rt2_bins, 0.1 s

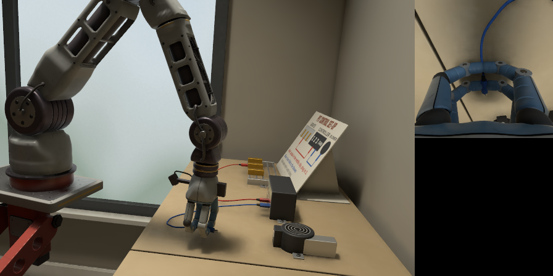R 281 -460 18, 0 2 -100, 100 3 0, 0, tips 18 -6 129, 18 3 129, -18 10 128, -18 -10 128. Base. Camera -463 -705 403, 93 30 -19, 32 -95 6

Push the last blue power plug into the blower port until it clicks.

0 129 128 129 128 128 128 255 128 128 128 128 128 128 128 128 128 128 128 128 128 128 128
